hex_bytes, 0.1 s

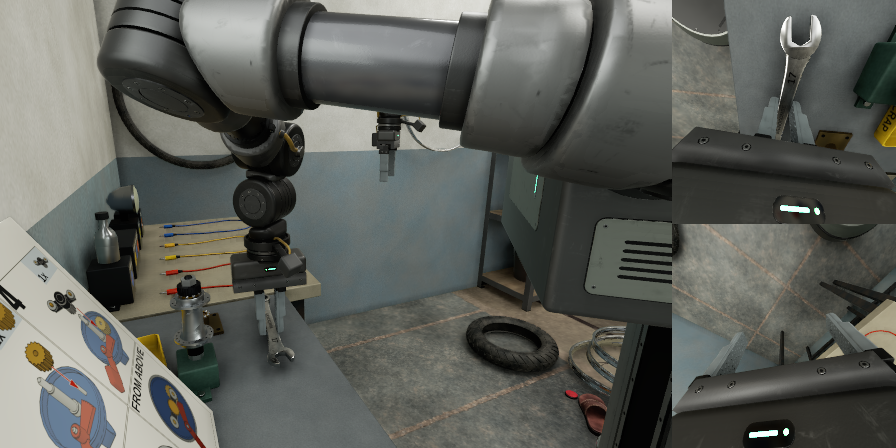R 145 137 1044, 0 100 0, -29 0 -96, 110. L -105 318 545, 0 100 0, -95 0 -31, 17. Camera 1146, 0 26 97, 100 -1 0

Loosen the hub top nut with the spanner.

8008008008008008000007FF7FE82F800800800FFF
